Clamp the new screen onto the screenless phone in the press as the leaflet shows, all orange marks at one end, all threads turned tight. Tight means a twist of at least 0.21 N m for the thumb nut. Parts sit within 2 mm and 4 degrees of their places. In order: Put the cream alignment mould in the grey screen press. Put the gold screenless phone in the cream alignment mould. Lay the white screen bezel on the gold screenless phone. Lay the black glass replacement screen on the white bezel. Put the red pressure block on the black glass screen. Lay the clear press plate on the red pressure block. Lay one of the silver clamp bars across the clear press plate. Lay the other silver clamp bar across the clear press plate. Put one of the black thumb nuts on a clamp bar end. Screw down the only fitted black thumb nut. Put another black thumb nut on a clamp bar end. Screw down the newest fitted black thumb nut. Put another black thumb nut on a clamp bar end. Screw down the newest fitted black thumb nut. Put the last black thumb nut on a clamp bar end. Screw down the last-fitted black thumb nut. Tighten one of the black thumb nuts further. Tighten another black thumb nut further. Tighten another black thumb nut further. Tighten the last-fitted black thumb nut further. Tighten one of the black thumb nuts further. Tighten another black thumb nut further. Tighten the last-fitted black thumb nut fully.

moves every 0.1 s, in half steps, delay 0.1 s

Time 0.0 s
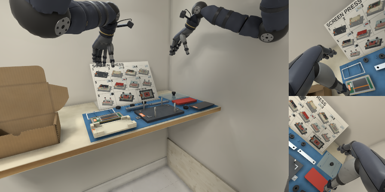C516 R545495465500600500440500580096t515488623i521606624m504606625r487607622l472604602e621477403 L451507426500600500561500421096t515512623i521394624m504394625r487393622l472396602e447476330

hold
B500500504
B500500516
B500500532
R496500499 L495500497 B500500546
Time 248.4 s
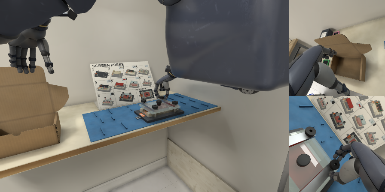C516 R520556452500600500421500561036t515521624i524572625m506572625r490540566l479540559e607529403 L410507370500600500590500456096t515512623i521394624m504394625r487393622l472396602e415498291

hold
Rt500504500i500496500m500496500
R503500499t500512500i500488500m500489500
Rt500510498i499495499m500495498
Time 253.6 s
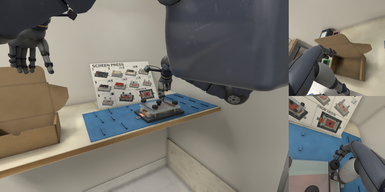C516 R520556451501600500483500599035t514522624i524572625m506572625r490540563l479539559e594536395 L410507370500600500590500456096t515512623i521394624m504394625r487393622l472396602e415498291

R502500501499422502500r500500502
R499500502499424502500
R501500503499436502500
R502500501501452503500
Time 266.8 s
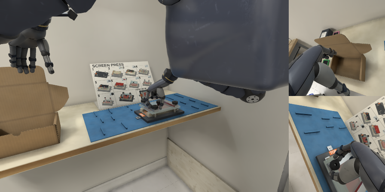C516 R507556412500600500406500534035t515522624i523572626m506572625r490540566l478540559e605534396 L410507370500600500590500456096t515512623i521394624m504394625r487393622l472396602e415498291

R502500501500468500500l501499501
hold
hold
hold
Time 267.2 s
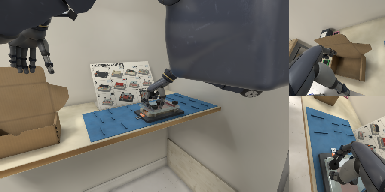C516 R507556412500600500402500520035t515522624i523572626m506572625r490540566l479539560e606532399 L410507370500600500590500456096t515512623i521394624m504394625r487393622l472396602e415498291

hold
Rt500508500i500491499m500492500
R501502498t500511500i500488499m500489500
Rt501503500i500498500m500499500
Rt502515496i499494498m500497498r500500498l500500498
Rt504530488i498486495m499490494r500500497l500500497
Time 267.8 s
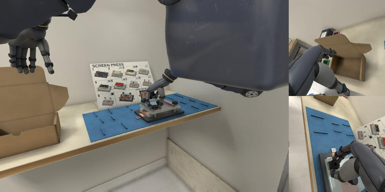C516 R507556412500600500402500520025t515526625i524567626m506566625r490540566l479539560e606532399 L410507370500600500590500456096t515512623i521394624m504394625r487393622l472396602e415498291

Rt505538482i497480492m499483492l501500497
Rt505536483r500500497l501501497
Rt504537483i497478492m500483493r500500497
Rr500500497l500500498
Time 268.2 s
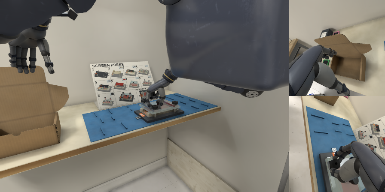C516 R507556412500600500402500520020t515530624i523566625m505565624r490540562l479540556e606532399 L410507370500600500590500456096t515512623i521394624m504394625r487393622l472396602e415498291

Rr500500497l500500498
Rt504537482l500500498
Rr500501497l500501498
R500498500500506500500
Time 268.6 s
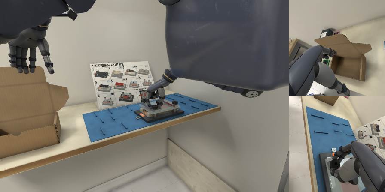C516 R507556412500600500402500520020t515529624i524565625m506565624r491540559l479540553e606532399 L410507370500600500590500456096t515512623i521394624m504394625r487393622l472396602e415498291

R500500500500534500500
R500500500500560500500i497479492r499501499l500501499
R500498500500546500500t506533485i497481493m499485494r499501499
Rt510536484i496481493m499483493l500501499
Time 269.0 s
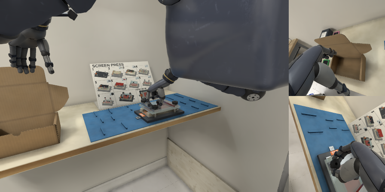C516 R507556412500600500412500547019t509531623i525564625m507565624r490542557l479541552e603536392 L410507370500600500590500457096t515512623i521394624m504394625r487393622l472396602e415498291

Rt512535484r500501499
Rt512534485m499484493
R501498503500506500500t512532486i496483494r500501499
R501498503500536500500
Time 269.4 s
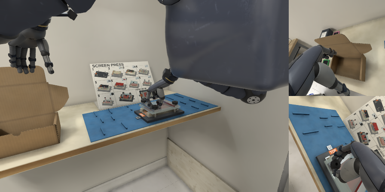C516 R507556412500600499413500549019t509530623i525564625m506565624r490542556l478542551e603537392 L410507370500600500590500457096t515512623i521394624m504394625r487393622l472396602e415498291

R502498504500562500500t513532486m500486494
R501498503501546498500m500488495
R502498504t517530488
R504498505501504498500t519529488i495484494
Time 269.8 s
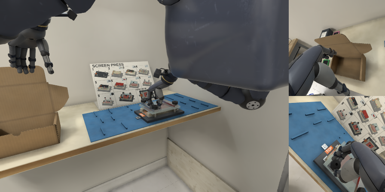C516 R507556411500600499432500573017t505531622i526563625m506564624r490543556l478542551e597541385 L410507369500600500590500457096t515512623i521394624m504394625r487393622l472396602e415498291

Rt520529488i495485494
Rt515522493i497488496m500490496
Rt506508499i498496499m500497499
R502496504t499499500i500501500m500501500
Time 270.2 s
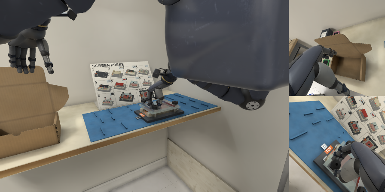C516 R507556412500600499432500573018t506531623i526563625m506565624r490543556l478542551e597541386 L410507370500600500590500457096t515512623i521394624m504394625r487393622l472396602e415498291

Rt499498500i499502500m500502500
Rt500497500i500503500m500503500
Rt500497499i500504500m500504500
Rt504493501i499507500m500505501r500500503l501498502
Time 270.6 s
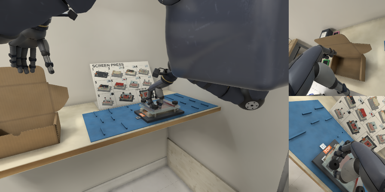C516 R507555412500600500433500574025t505527623i526567625m506568624r490543556l478542551e597541386 L410507370500600500590500456096t515512623i521394624m504394625r487393622l472396602e415498291

Rt507494501i498505500r500499504l501497503
Rt507496501r500498507l500499504
Rt505499501r500499504l500499503
Rr500501504
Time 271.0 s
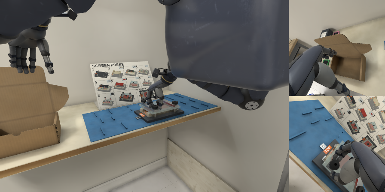C516 R507556412500600500432500574035t513522624i524572625m506571625r490541562l478540555e597541386 L410507370500600500590500456096t515512623i521394624m504394625r487393622l472396602e415498291

Rt502500500r500500502l500500502
Rt501500500r500500502l500500502
Rt501500500
Rr500499501l501500502e492510476
Rr500499501e482520449
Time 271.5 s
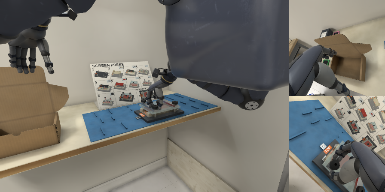C516 R507555412500600500432500574035t515522624i524572625m506571625r490541565l478539558e596541384 L410507370500600500590500456096t515512623i521394624m504394625r487393622l472396602e415498291

Rr500499501l501500502e475522437
Rl500500501e472518438
hold
Re493504486
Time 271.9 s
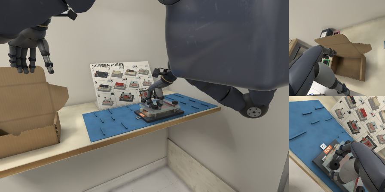C516 R507556412500600499432501574035t515522624i524572625m506571625r490540566l479539560e591545372 L410507370500600500590500456096t515512623i521394624m504394625r487393622l472396602e415498291

hold
hold
hold
R514480507500496500500e520492535
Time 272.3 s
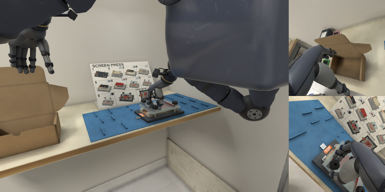C516 R507556412500600500432501574035t515522624i524572625m506571625r490540566l479539560e591545372 L410507370500600500590500456096t515512623i521394624m504394625r487393622l472396602e415498291

R534464518500490500500e539484556
R563474535500482500500e570480547
R588492548500474500500
R599500550500470500500
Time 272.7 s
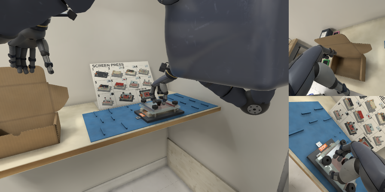C516 R517551418500600500425500566035t515522624i524572625m506571625r490540566l479539560e605541382 L410507370500600500590500456096t515512623i521394624m504394625r487393622l472396602e415498291

R591504547499472502500
R560520533499482502500
R526534515500492500500
R508526503
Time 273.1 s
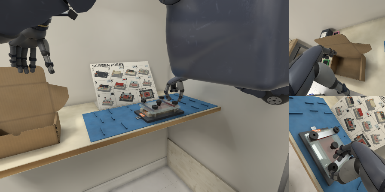C516 R533554426500600500415500553035t515522624i524572625m506571625r490540566l479539560e622534383 L411507370500600500590500456096t515512623i521394624m504394625r487393622l472396602e415498291

hold
hold
R500500500
Rt500504500i500496500m500496500
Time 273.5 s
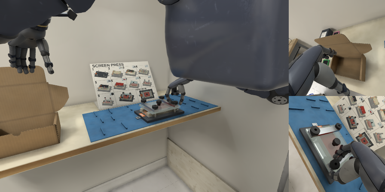C516 R534556426500600500415500552035t515522624i524572625m506571625r490540566l479539560e623534382 L410507370500600500590500456096t515512623i521394624m504394625r487393622l472396602e415498291

Rt500511500i500489500m500489500
Rt501510498i499496499m500495498r500500499l500500499
Rt502523493i498489497m500489496r500500497l500500498
R500502500t504536484i497483494m500484492l501500497
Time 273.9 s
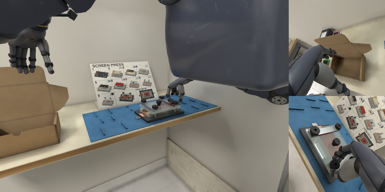C516 R534556426500600500415500552024t515528624i524567625m506566625r490540565l478539559e622535382 L410507370500600500590500456096t515512623i521394624m504394625r487393622l472396602e415498291

R499500502t505538482i497481493m499483492r500500497
Rt504538482i497480493m499482492r500500497l501501497
Rr500500497
Rr500500497l500501498
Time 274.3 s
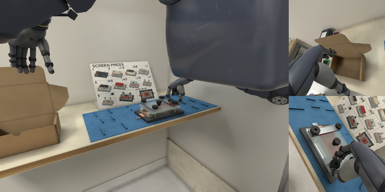C516 R534556426500600500415500552020t515530624i524566625m505564624r490540561l479540555e622535382 L410507370500600500590500456096t515512623i521394624m504394625r487393622l472396602e415498291

Rr500500497l500500498
hold
R499500502500506500500m500484493r500501498l500501498
R499500502500534500500
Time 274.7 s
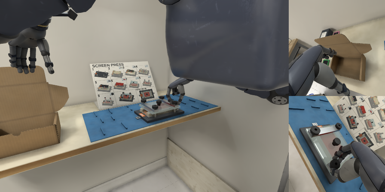C516 R534556426500600500415500553020t515530624i524565625m505563624r490540558l479540553e622535382 L410507370500600500590500456096t515512623i521394624m504394625r487393622l472396602e415498291

R499500502500560500500
R501498503500548500500t505536483i497481493r499501499l500501499
hold
Rt508534485i497483494m500484493r500501499
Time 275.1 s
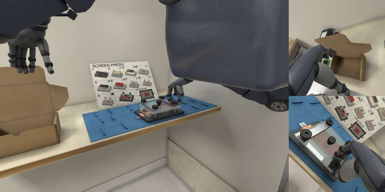C516 R534556426500600499435500576019t512530624i524564625m505564625r490541557l478542552e616539376 L410507369500600500590500457096t515512623i521394624m504394625r487393622l472396602e415498291

Ri497484494r500502499
R501500503501506498500t508533485m500485493
R501500503501532498500t507533486
R501500503500560500500m501486494
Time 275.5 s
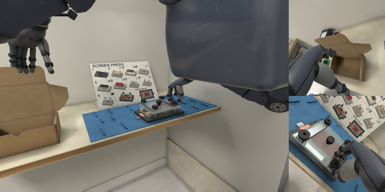C516 R534556426500600500439500579019t514530624i524565625m505563624r490543556l478542551e613541374 L410507370500600500590500457096t515512623i521394624m504394625r487393622l472396602e415498291

R501500503500572500500
R501500503501568498500
R501498503501544498500
hold
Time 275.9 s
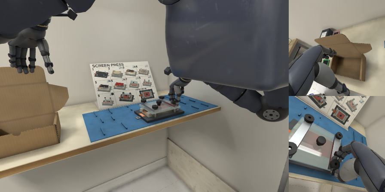C516 R534556426500600500482500598020t514529624i525565625m506563625r490543556l478542551e600545366 L410507370500600500590500457096t515512623i521394624m504394625r487393622l472396602e415498291

Rt506532486i497485494m499487494
Ri497485495
Rt504525491i497488496m500490496
Rt501509498i499496499m501497499
